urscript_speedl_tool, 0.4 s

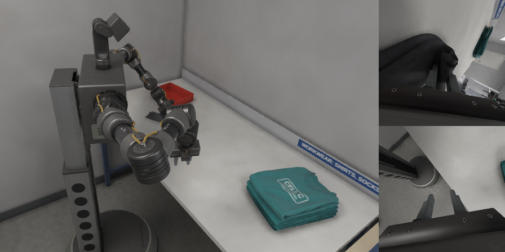R 14 775 956, -6 94 34, 98 0 18, 39. L -54 1014 1658, 49 57 -66, 34 -83 -45, 21. Base. Camera 1046, 3 53 84, 100 -6 0

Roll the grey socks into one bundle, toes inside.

speedl(in_tool([0.000, 0.000, 0.000, 0.00, 0.00, 0.00]), a=5) # right
rq_move(164) # right
speedl(in_tool([-0.001, 0.005, 0.002, 0.00, 0.00, 0.00]), a=5) # left
rq_move(184) # left
set_base([0.000, 0.000, 0.000])
